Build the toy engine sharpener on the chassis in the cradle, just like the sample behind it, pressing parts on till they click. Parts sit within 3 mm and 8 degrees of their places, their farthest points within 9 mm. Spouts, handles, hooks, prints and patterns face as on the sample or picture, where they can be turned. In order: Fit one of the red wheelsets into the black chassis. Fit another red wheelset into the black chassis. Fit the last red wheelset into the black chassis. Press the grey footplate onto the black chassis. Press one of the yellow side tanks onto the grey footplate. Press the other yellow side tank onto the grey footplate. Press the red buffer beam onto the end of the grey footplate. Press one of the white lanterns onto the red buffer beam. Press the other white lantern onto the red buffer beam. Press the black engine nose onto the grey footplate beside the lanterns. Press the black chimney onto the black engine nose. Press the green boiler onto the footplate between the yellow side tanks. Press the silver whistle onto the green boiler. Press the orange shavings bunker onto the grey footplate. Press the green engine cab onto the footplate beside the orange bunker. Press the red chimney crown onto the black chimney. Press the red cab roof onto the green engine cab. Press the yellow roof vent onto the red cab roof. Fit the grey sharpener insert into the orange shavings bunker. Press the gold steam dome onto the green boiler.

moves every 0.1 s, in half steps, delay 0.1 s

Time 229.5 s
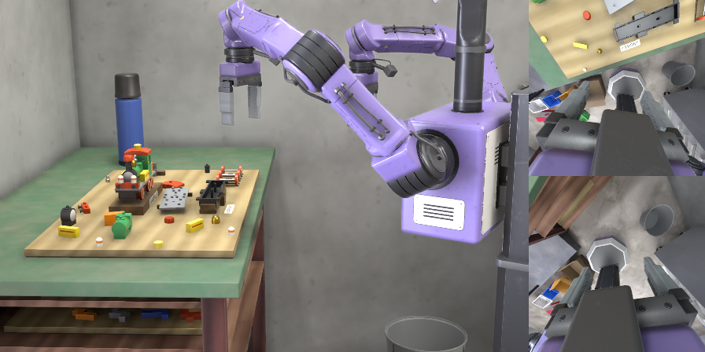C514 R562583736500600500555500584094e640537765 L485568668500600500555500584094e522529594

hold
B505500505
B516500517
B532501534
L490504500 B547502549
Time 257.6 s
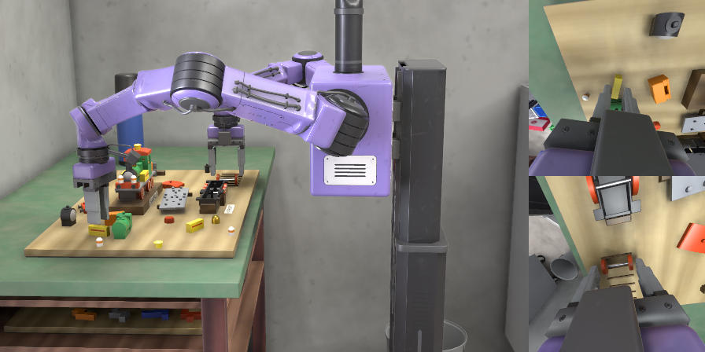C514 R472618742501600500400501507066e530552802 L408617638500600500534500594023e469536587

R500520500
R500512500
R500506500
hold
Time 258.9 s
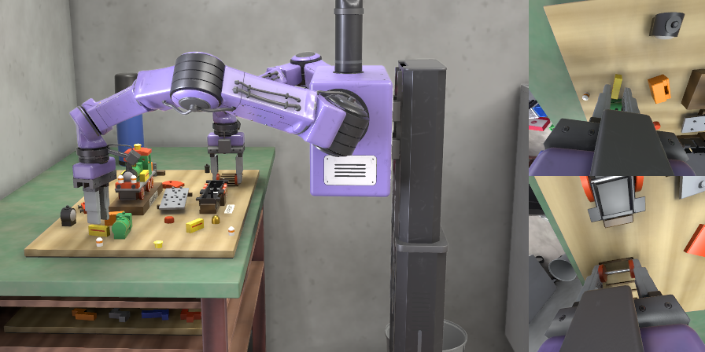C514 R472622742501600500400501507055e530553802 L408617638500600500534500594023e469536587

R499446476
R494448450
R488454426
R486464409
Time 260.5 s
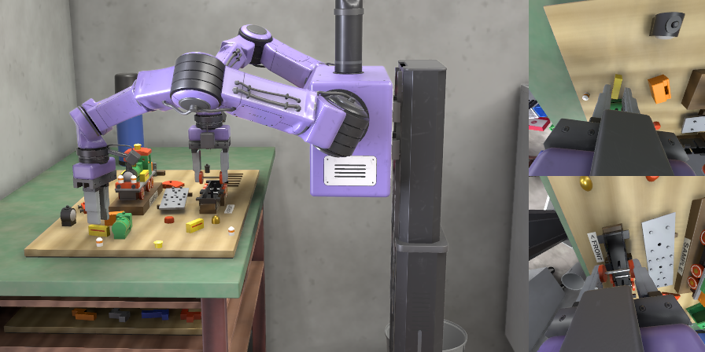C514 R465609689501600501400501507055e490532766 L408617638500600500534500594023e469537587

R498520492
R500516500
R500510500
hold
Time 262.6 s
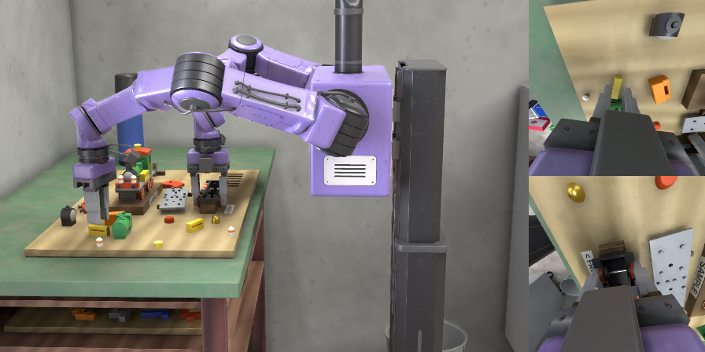C514 R465622686501600500400501508055e485539762 L408617638500600500534500594023e469536587

hold
hold
R500502500500500500510
R500500500500500500505
R500486500
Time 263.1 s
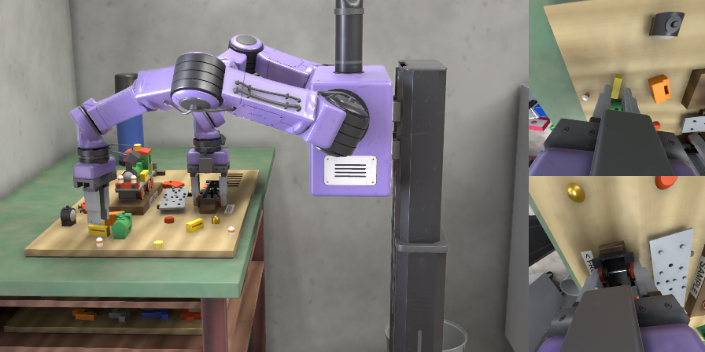C514 R465622686501600500400501508065e485539762 L408617638500600500534500594023e469536587

R502468500
R502454500
R500450502
R488454507500498500500e512484509
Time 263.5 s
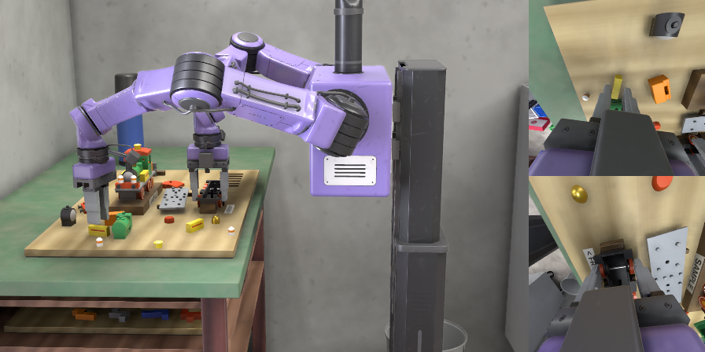C514 R465618686500600500400500508060e486536762 L408617638500600500534500594023e469536587

R475460513500496500500e509496512
R447472527500492500500e505508516
R424482540500490500510e503516516
R408496549500488500500e499522514
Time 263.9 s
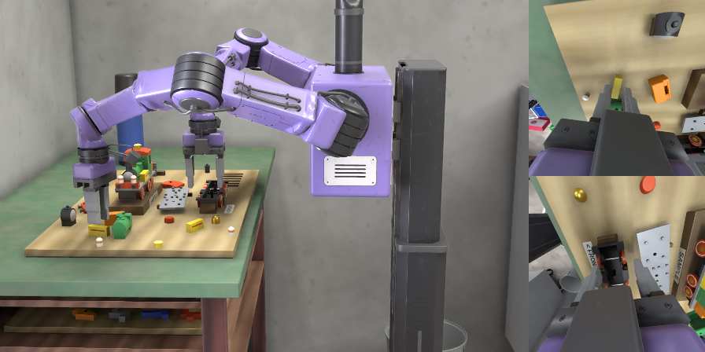C514 R461611688500600500400500506060e488534764 L408616638500600500534500594023e469536587

R406506549500488500500e494530510
R424514540500490500500e490528502
R449522527500492500500e490526500
R475526513e492522500
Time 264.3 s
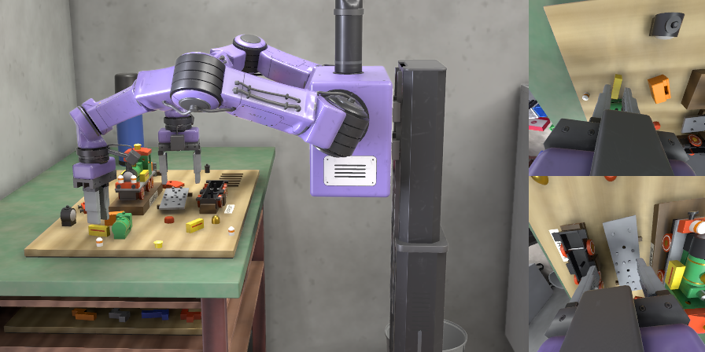C514 R445611696501600500400501499070e487539766 L408617638500600500534500594023e469537587

R490528504
R498522500
R500514500
hold
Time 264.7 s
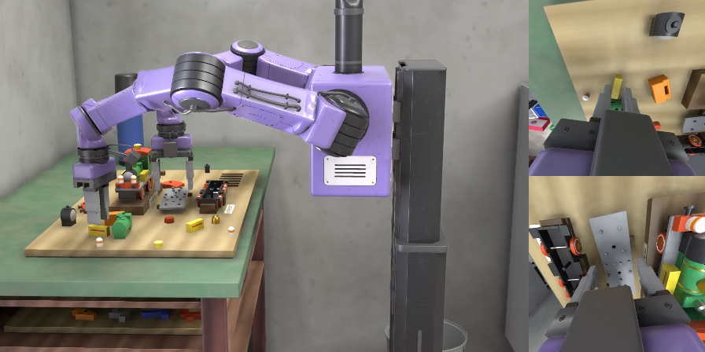C514 R442616698501600500400501497070e486542766 L408617638500600500534500594023e469537587

hold
hold
R500510500
R502518500
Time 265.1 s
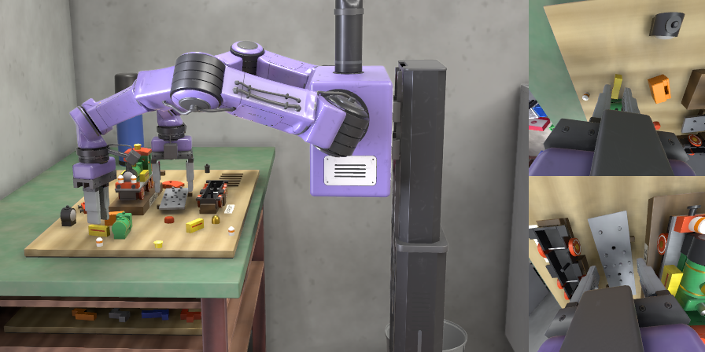C514 R442616698501600500400501497070e486543766 L408617638500600500534500594023e469536587

R502526500
R500526500
R500520500
R500512500
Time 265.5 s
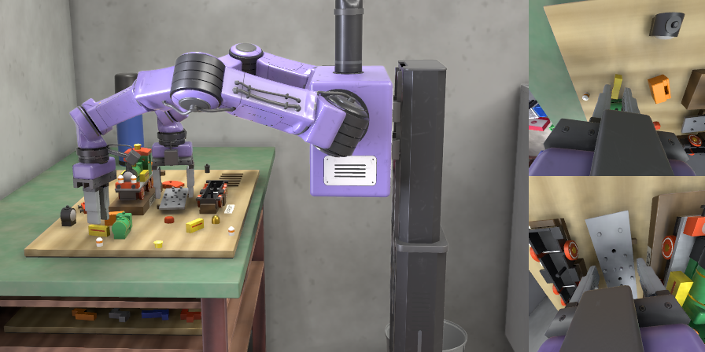C514 R442621698501600500400501497070e486544766 L408617638500600500534500594023e469536587

R500506500
hold
hold
hold
R500500500500500500460
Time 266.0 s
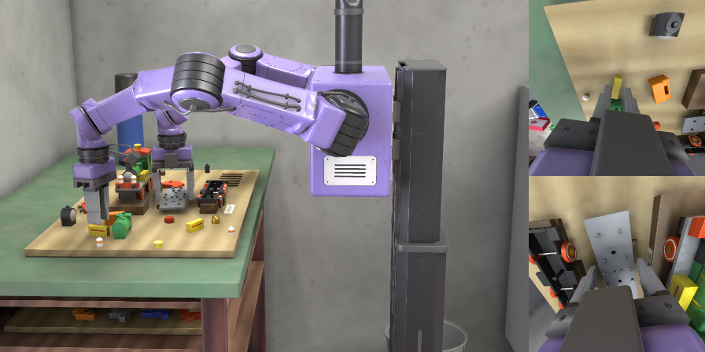C514 R442622698501600500400501497070e485545766 L408617638500600500534500594023e469536587

R500500500500500500460
R500500500500500500460
R500500500500500500490
R500496500500500500490
R500492500500500500490
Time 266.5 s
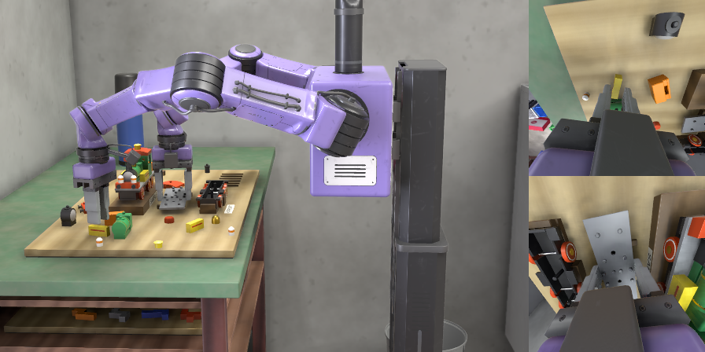C514 R442622698501600500400501497059e485545766 L408617638500600500534500594023e469536587

R500480500
R502468500
R502456500e506482502
R502452500e506484502
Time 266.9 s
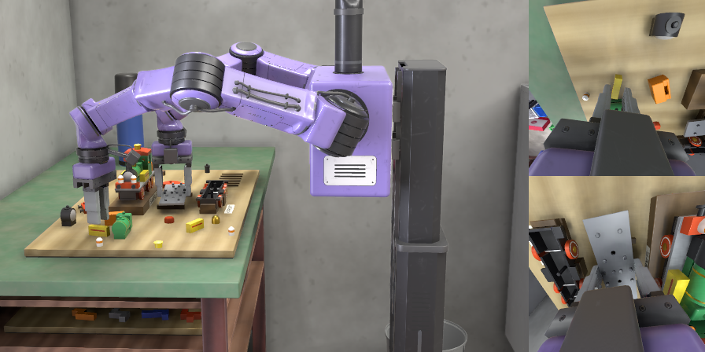C514 R442618698501600500400501497059e486543766 L408617638500600500534500594023e469537587

R500450500
R500450500
R500450500
R500452500
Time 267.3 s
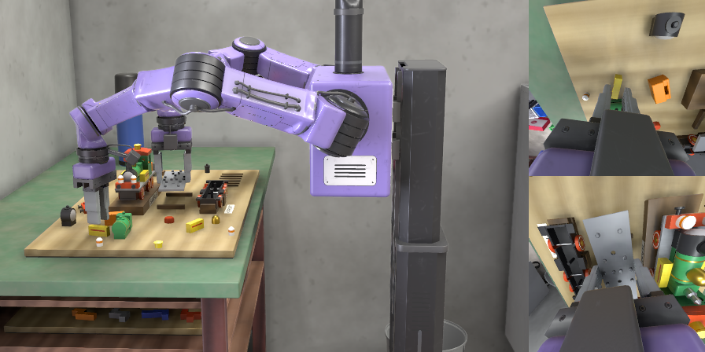C514 R442610698501600500400501497059e487540767 L408617638500600500534500594023e469537587

R500452500
R500452500
R500450500e508480498
R500450500e508482498
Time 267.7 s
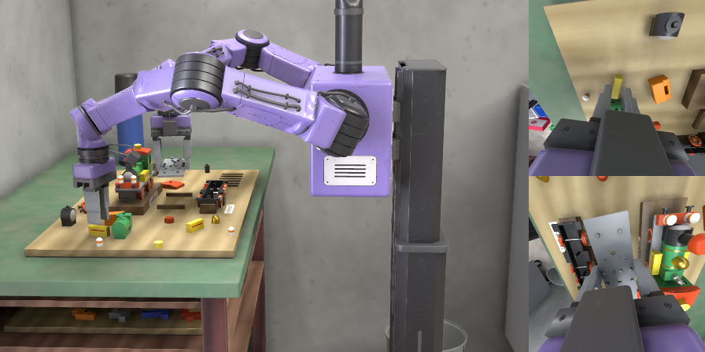C514 R442601698501600500400501497059e489535766 L408617638500600500534500594023e469537587

R500452500e508482498
R500452500e508480496
R502458498
R500468500
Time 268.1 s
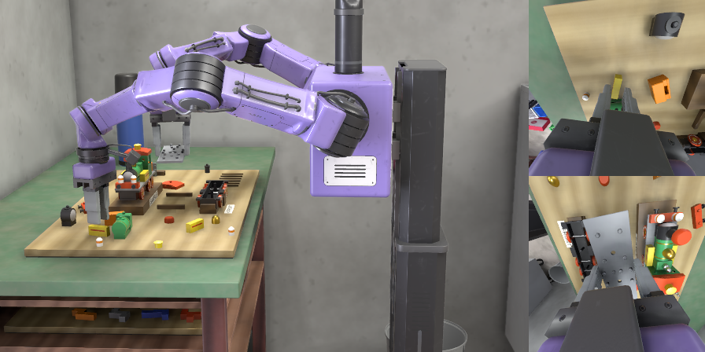C514 R442593698501600500400501497059e490532766 L408617638500600500534500594023e469537587

R500482500502516500500
R500492500502544500500
R500498500500576500500e509472490
R502500500500602500500
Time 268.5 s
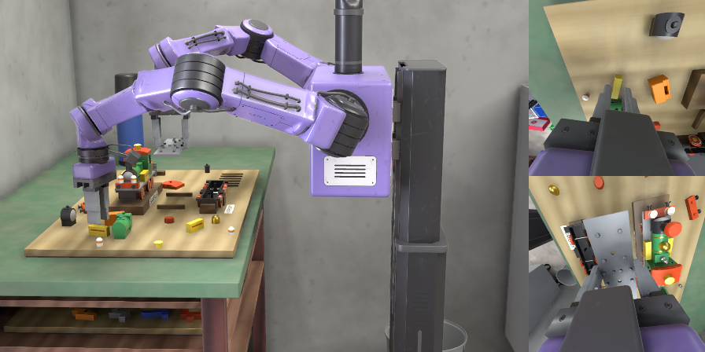C514 R442589698501600500401501512059e492529765 L408617638500600500534500594023e469537587

R502500500500616500500e517462485
R502498500500622502500
R500498500500624502500e521458477
R500498500500624500500
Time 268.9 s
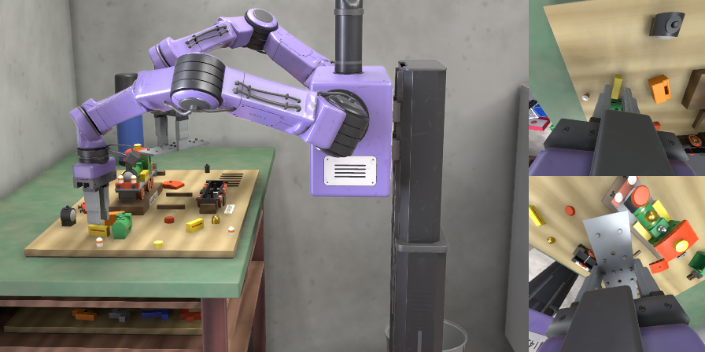C514 R442589698500600500432500573059e494522762 L408617638500600500534500594023e469537587

R500500500500624500500
R500500500500624500500e522456467
R500500500500624502500
R500500500500624500500e522460463
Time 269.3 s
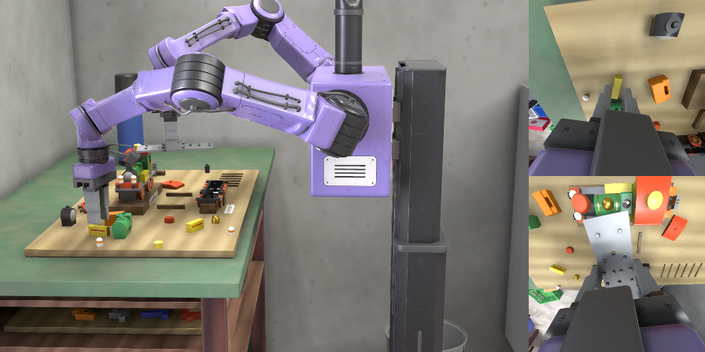C514 R442589698500600500501500600059e498514756 L408617638500600500534500594023e469537587

R500500500500624500500
R500498500500624500500e526462455
R500498500500616502500
R500498500500604502500
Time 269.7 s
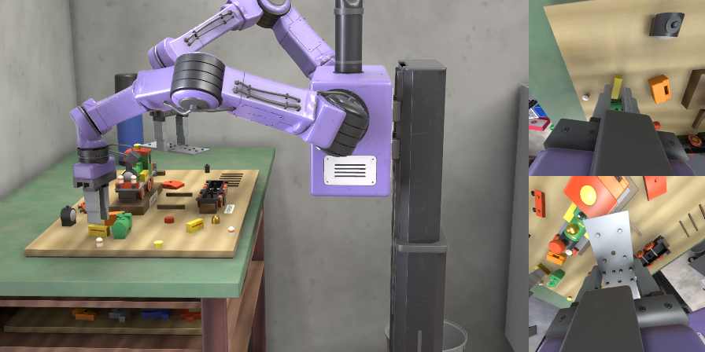C514 R442589698500600500569500572059e503507749 L408617638500600500534500594023e469536587

R506504502500580502500e518480467
R512514501500550500500
R530526505500532500500
R548536508500528500500
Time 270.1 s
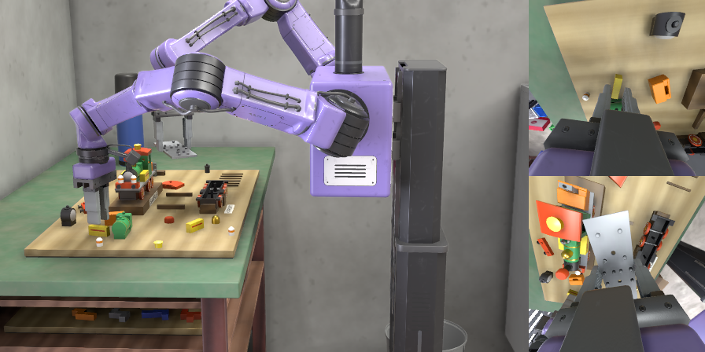C514 R443591698499600500594500534059e506502742 L408617638500600500534500594023e469537587

R567542509500534500500
R575548510500538500500
R577552510500540500500
R575554510500538500500e529482485
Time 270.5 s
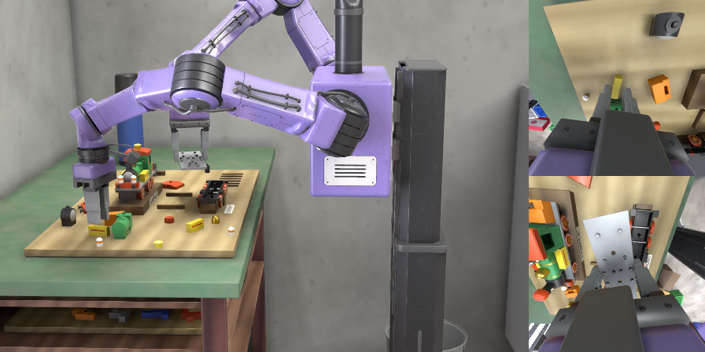C514 R454598699499600500599501514059e511499741 L408616638500600500534500594023e469537587

R565554509500534500500e519488485
R548552508500524498500
R530546505500516498500
R514540501
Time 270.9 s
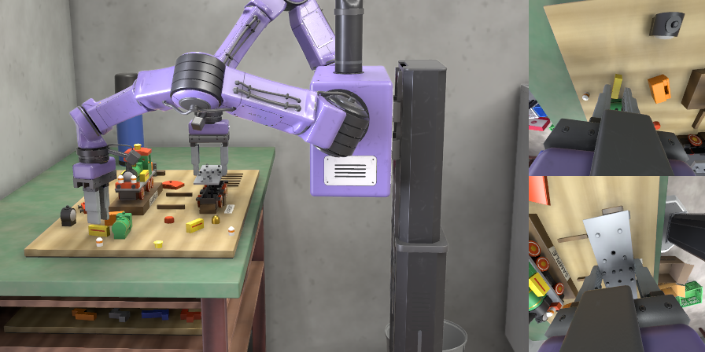C514 R465608701500600500600501495059e515496738 L408616638500600500534500594023e469537587

R506530500500502500500
R500518500
R500510500
hold
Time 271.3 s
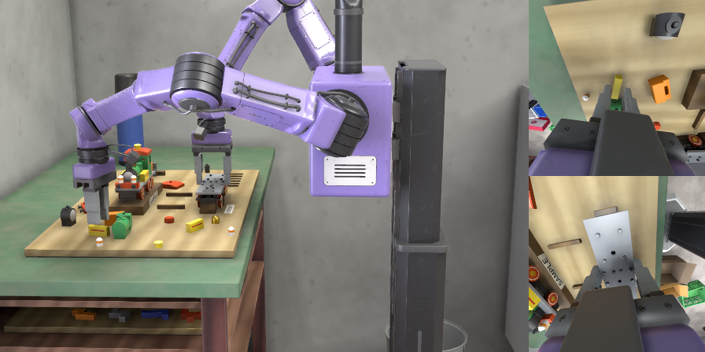C514 R466613701500600500600500493059e513497736 L408617638500600500534500594023e469537587

hold
hold
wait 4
R500500500 L500510500
R498504500500502500500 L500522498500502500500
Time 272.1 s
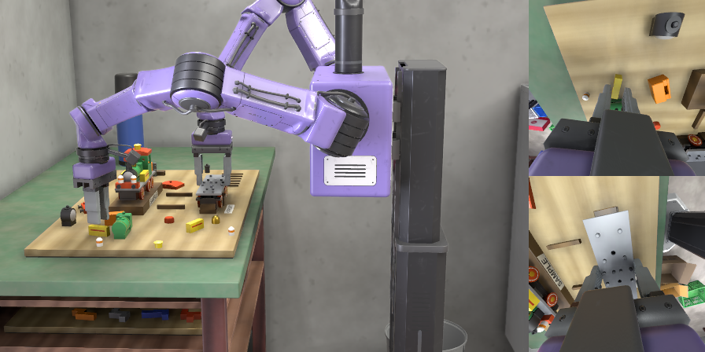C514 R466613701500600500600500493059e513498735 L408617638500600500534500594023e469537587

R498508500 L500532498
R498512500 L500532500
R500516500 L500524500
R500518500 L500514500
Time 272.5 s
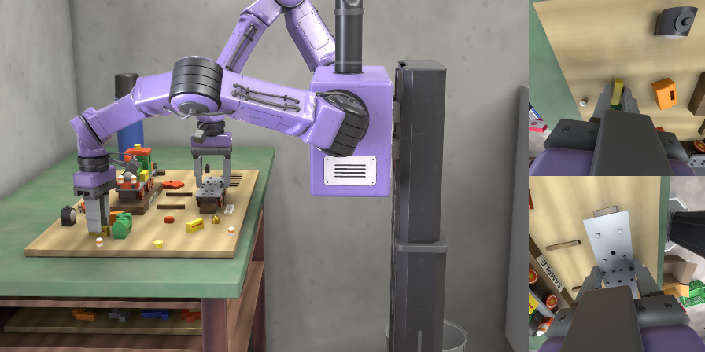C514 R465615701500600500600500492059e512498735 L408622638500600500534500594023e469538587

R502522500 L500506500
R502528502
hold
hold
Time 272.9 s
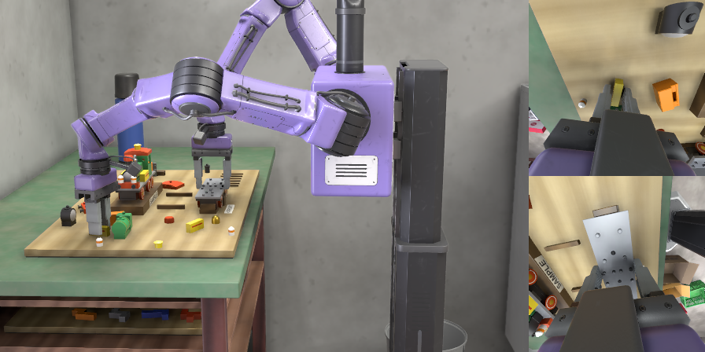C514 R465616701499600500600501492059e511498734 L408623638500600500534500594023e468539588

L496504502500500500477
hold
hold
hold
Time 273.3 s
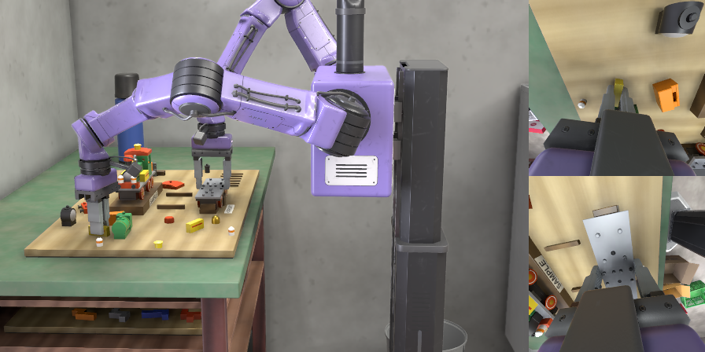C514 R465616701499600500600501492059e511498734 L408623638499600500534500594012e468539588

R502518502
R502506502
R502498502 L496498500
R502492502 L498490500
R500492500 L500478500
L502468500
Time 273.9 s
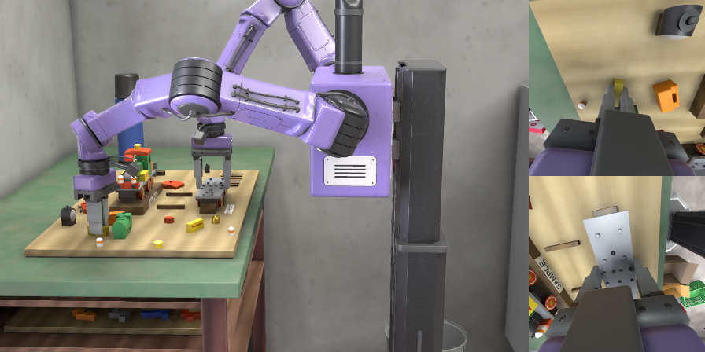C514 R465615701500600500600500492059e512498734 L407623638500600500534500594012e468539587

L502468500e504492494
R502498500 Le502498496
hold
hold
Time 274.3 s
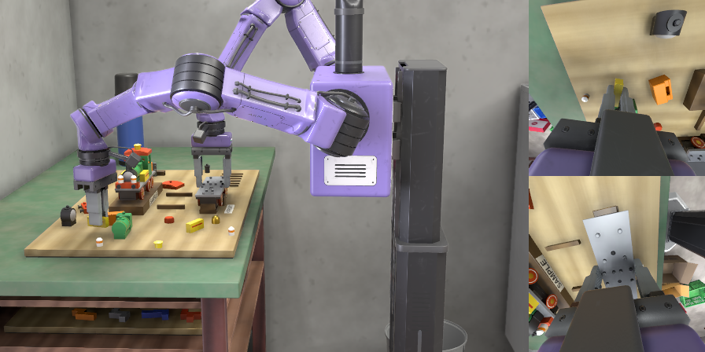C514 R466615701500600500600500492059e512498734 L408617638500600500535500594012e469537587

hold
hold
R500504500 L500488500
R500508500 L500476500
R500508500 L500462500
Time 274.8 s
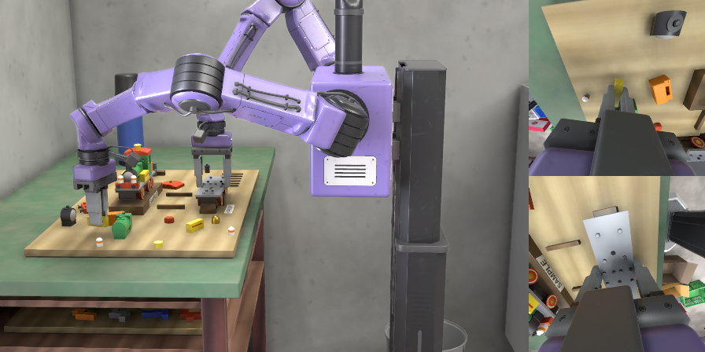C514 R466615701500600500600500492059e512498734 L408617638500600500534500594012e469537587

R500504500500500500510 L502458500
R500500500500500500504 L508458508500504500500
R500498500 L517462517500510500500
R500482500e509494514 L532468536500522500500
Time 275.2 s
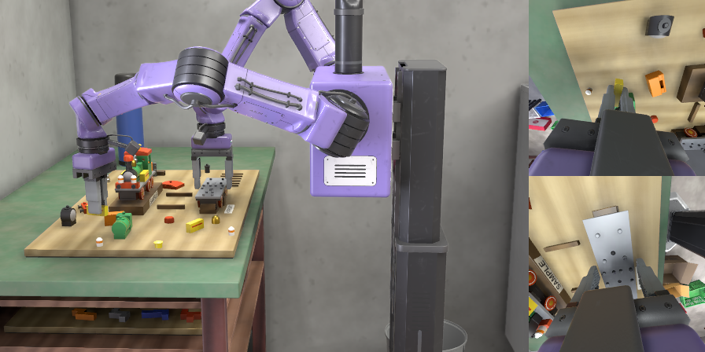C514 R466616701500600500600500492063e511498734 L408610638500600500535500594012e471534587

R500464502500498500500 L547474554500534498500
R503456514500494500500 L557480565500542498500e500490510
R505460530500488500500 L561486569500544500500e499494512
R507470560500476500500 L562490571500544500500e499494514
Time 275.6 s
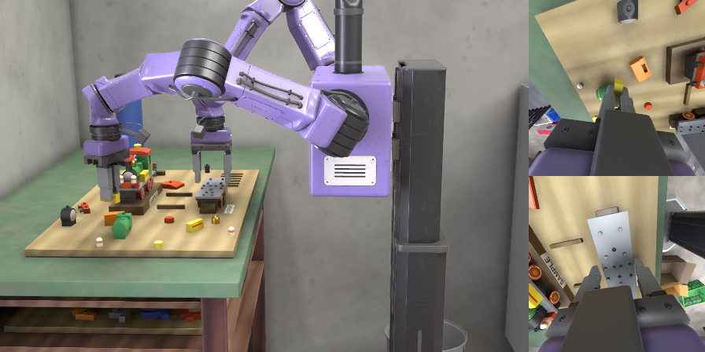C514 R465611702500600500600500493063e514497737 L415605646500600500551500586012e472530588

R508478588500466500460 L562494571500544500500e497494520
R509484608500458500500 L562496571500544500500
R512490616500454500500 L564500571500544500500
R512494614500454500500e547524600 L564502571500544498500
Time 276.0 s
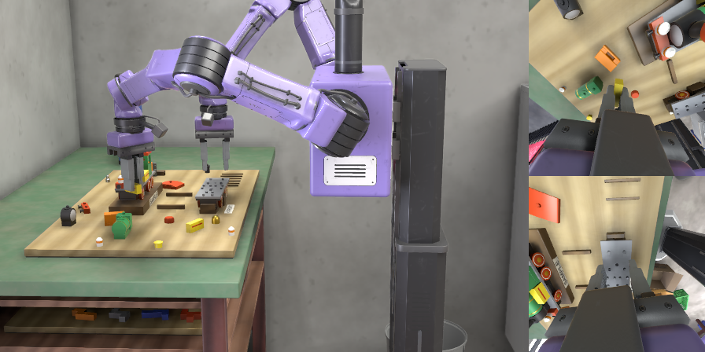C514 R467606715500600500599501511027e520496750 L426604659500600500572500570012e471529591

R511496608502456500500e547530596 L563504569500544498500
R510500586502464500500e538526574 L561506569500544498500
R507502562502474500500e526518547 L561508569502542500500
R504502532 L561508569502542500500
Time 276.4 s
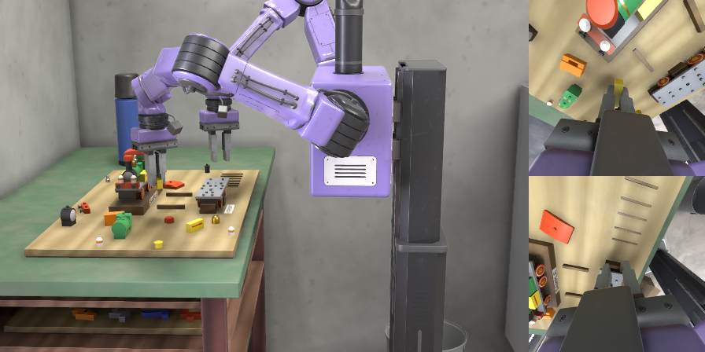C514 R469605733499600499593501537023e529501767 L437605671500600500588500548012e470529597

R501502512 L561508567502544500500
L561510569500544500500e490512549
R500502500502496500500 L561510569500544500500
R500502500500470500500 L561512569500542500500
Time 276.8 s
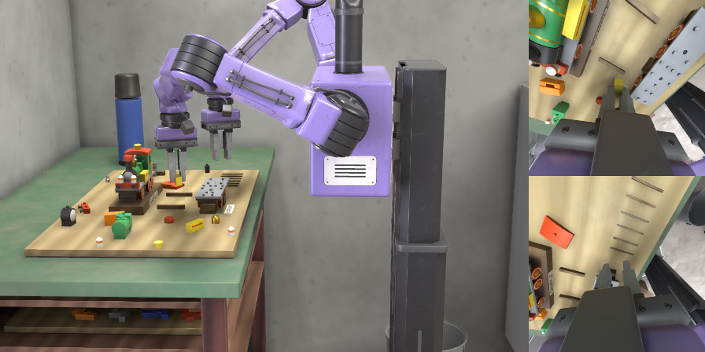C514 R469606737499600500591501542023e530502770 L447606683500600500597500523012e469530605

R500500500500438500500e498528536 L559512565500542500500
R500500500500406500500 L547510554502532500500
R500500502500386500500e497552562 L532510536502522500500
R500500500500376500500e495558562 L517510519502512500500
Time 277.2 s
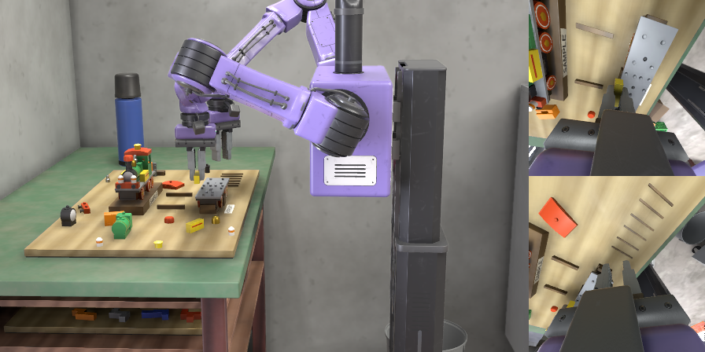C514 R469606737499600500574501567023e530506774 L458608695500600500600500498012e468532615

R500500498500374500500 L506512506
R500500500502374500500e494558550
R500500500502374500500 L500506498
R500500500502372498500e494556540
